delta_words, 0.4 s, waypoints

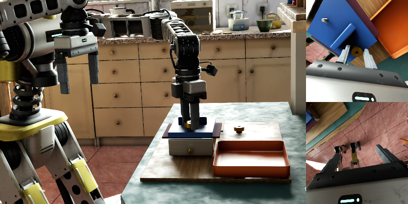R -192 226 1225, 0 100 0, -47 0 -88, 110. L 79 371 1330, 0 100 0, 39 0 -92, 42. Base. Camera 469, -1 22 97, 100 6 0

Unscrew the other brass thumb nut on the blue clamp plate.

L down 1 cw 52 B500500500
